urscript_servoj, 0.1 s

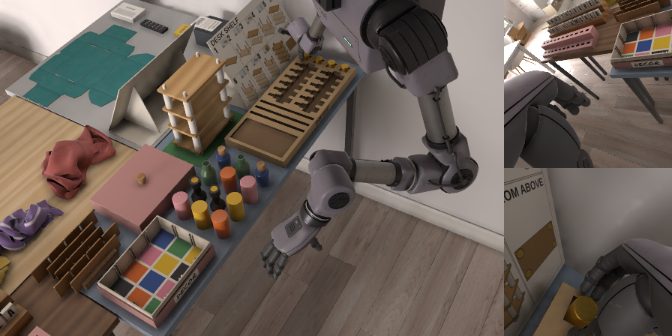R joints -38 32 44 9 -36 151, -139 -684 50, 8 -11 -99, -81 -59 0, 40, tips 15 20 124, 23 75 125, 5 75 125, -11 40 66, -27 37 59. L joints -22 12 136 8 -81 0, 333 301 322, -6 7 -100, -99 13 7, 96, tips 15 12 123, 26 -105 124, 5 -106 125, -16 -106 122, -40 -102 103. Torso joints 724. Base. Camera 564 931 1377, -17 -65 -75, -93 35 -9
servoj([-0.6597, 0.5556, 0.7659, 0.1541, -0.6199, 2.6369]) # right
rq_move(148) # right
set_thumb([0.015, 0.020, 0.124]) # right
set_index([0.023, 0.075, 0.125]) # right
set_middle([0.005, 0.075, 0.125]) # right
set_ring([-0.011, 0.040, 0.066]) # right
set_little([-0.027, 0.037, 0.059]) # right
servoj([-0.3798, 0.2150, 2.3806, 0.1448, -1.4092, 0.0083]) # left
rq_move(0) # left
set_thumb([0.015, 0.012, 0.123]) # left
set_index([0.026, -0.105, 0.124]) # left
set_middle([0.005, -0.106, 0.125]) # left
set_ring([-0.016, -0.106, 0.122]) # left
set_little([-0.040, -0.102, 0.103]) # left
set_torso([0.724])
set_base([0.000, 0.000, 0.0000])

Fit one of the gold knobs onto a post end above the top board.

rq_move(193) # right
set_thumb([0.015, 0.029, 0.124]) # right
set_index([0.022, 0.065, 0.125]) # right
set_middle([0.005, 0.065, 0.125]) # right
set_base([0.000, 0.000, 0.0005])
